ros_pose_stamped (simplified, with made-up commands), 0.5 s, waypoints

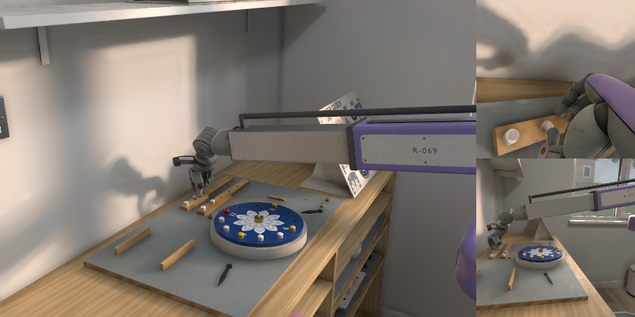R 914 -100 42, -1 0 -100, 76 -65 0, 4, tips 18 31 104, 18 64 105, 7 36 86, -9 31 78, -18 32 70. Base. Camera 69 958 650, 52 -79 -34, -83 -55 1
pose: {position: {x: 0.9144, y: -0.0998, z: 0.0416}, orientation: {x: -0.909, y: -0.416, z: 0.003, w: 0.001}}
gripper: {position: 0.0042}
thumb: {thumb_x: 0.0177, thumb_y: 0.0312, thumb_z: 0.1039}
index: {index_x: 0.0184, index_y: 0.0644, index_z: 0.1052}
middle: {middle_x: 0.0067, middle_y: 0.0364, middle_z: 0.0863}
ring: {ring_x: -0.0085, ring_y: 0.0312, ring_z: 0.0781}
little: {little_x: -0.0182, little_y: 0.0320, little_z: 0.0699}
base: {forward: 0.0000, left: 0.0000, turn_left: 0.000}

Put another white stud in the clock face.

pose: {position: {x: 0.9144, y: -0.0999, z: 0.0218}, orientation: {x: -0.910, y: -0.416, z: 0.001, w: 0.000}}
gripper: {position: 0.0040}
thumb: {thumb_x: 0.0176, thumb_y: 0.0316, thumb_z: 0.1038}
index: {index_x: 0.0184, index_y: 0.0643, index_z: 0.1052}
middle: {middle_x: 0.0067, middle_y: 0.0363, middle_z: 0.0862}
ring: {ring_x: -0.0086, ring_y: 0.0311, ring_z: 0.0771}
little: {little_x: -0.0179, little_y: 0.0325, little_z: 0.0695}
base: {forward: -0.0001, left: 0.0000, turn_left: 0.000}
